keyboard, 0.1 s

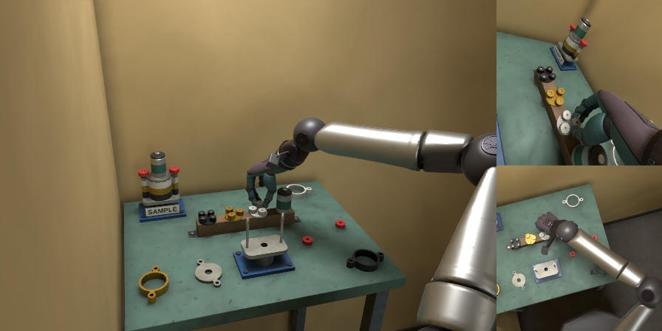R 45 522 880, 0 100 0, -79 0 62, 11, tips 15 34 124, 24 60 126, 6 60 126, -10 42 56, -22 42 51. Base. Camera 585, 1 43 90, 100 -2 0

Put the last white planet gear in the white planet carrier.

> f2 x11
